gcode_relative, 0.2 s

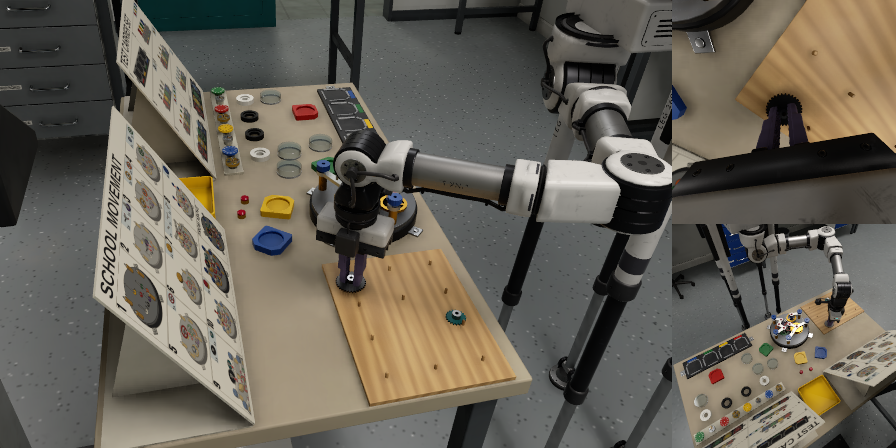R 692 172 28, 0 0 -100, -82 57 0, 12. Base. Camera 920 881 702, -21 -77 -61, -97 24 4

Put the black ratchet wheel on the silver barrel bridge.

G91 G1 X0.1 Y0.0 Z16.8 A0.0 B0.0 C0.0 S0.0
